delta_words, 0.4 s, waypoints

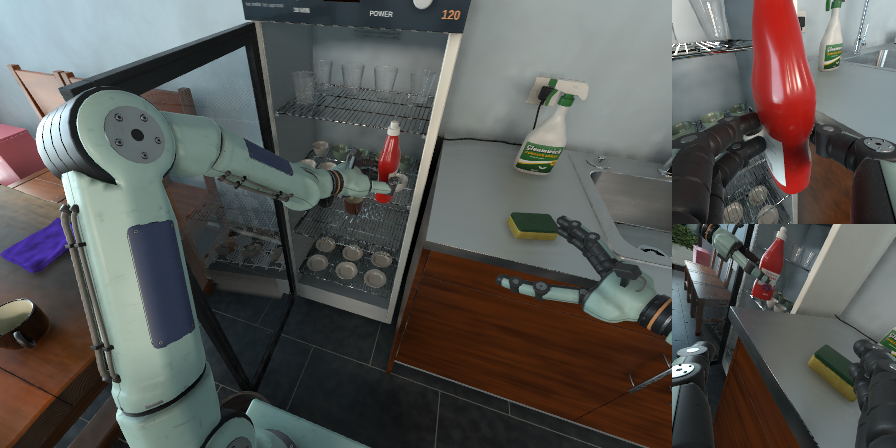R 418 457 406, -46 23 86, 79 -34 51, 152, tips 0 -92 177, 15 90 178, -15 90 178. L 135 447 686, 76 28 58, 61 0 -79, 43, tips 0 33 176, 15 -34 178, -15 -31 178. Camera 898, 0 68 74, 100 0 0

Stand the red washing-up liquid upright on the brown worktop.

R right 0 tipaway 0 L right 63 up 60 near 34 cw 6 close 15t500473490i500524493m500522493
